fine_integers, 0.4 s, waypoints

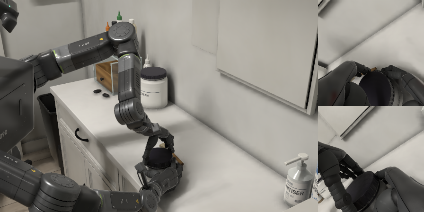R 501 199 48, -46 87 -20, 87 49 10, 96, tips 12 -13 122, 23 101 126, 5 99 126, -13 97 122, -28 104 102. L 498 202 88, 0 0 -100, -55 -83 0, 96, tips 15 15 122, 21 -105 124, 4 -109 124, -13 -109 121, -28 -106 101. Camera 780 -892 811, -22 87 -43, 97 24 -1
50112,19917,4821,-8740,-16320,-8418,9600,1195,-1263,12231,2346,10056,12593,488,9887,12557,-1265,9734,12174,-2840,10436,10162,49765,20182,8752,-30053,9065,62,9600,1498,1454,12180,2075,-10485,12443,426,-10864,12406,-1283,-10874,12081,-2841,-10603,10119

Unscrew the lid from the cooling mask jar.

50182,19784,4599,-8698,-16417,-8524,8324,1195,4530,12129,2020,7381,12881,694,8437,12566,-1269,9578,12191,-2843,10341,10257,49727,20224,8776,-27742,14729,-44,8694,1496,306,12397,2137,-10425,12462,428,-9926,12482,-1279,-9997,12162,-2816,-9888,10511
